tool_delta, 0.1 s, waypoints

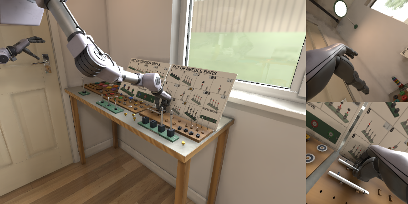R 48 402 946, -7 100 6, 71 0 71, 4, tips 15 39 123, 21 58 125, 5 57 125, -12 42 56, -28 40 51. L -735 95 1189, 52 37 77, -33 92 -22, 96, tips 15 12 123, 26 -105 124, 5 -106 125, -16 -106 122, -40 -102 103. Base. Camera 434, 0 35 94, 100 -1 0

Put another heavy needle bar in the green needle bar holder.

R501500485500499500496t502516494i499491497m500491496r500500500l500500500 L500501500500500500500i500500500m500500500 B500501500
